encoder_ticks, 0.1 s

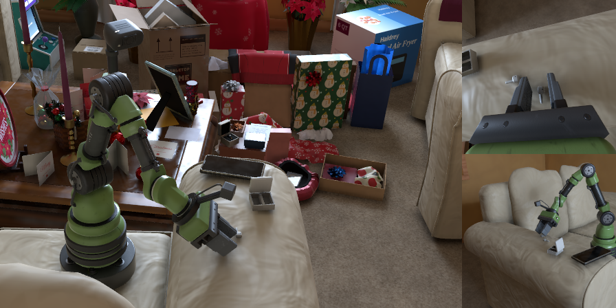R joints 46 17 125 81 36 46, 297 -178 29, 73 -2 -68, -2 -100 0, 30. Camera 251 -1113 840, 4 84 -54, 100 -2 5
2574,2244,3476,2969,2457,2576,30

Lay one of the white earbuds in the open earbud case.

2575,2250,3476,2978,2460,2561,9
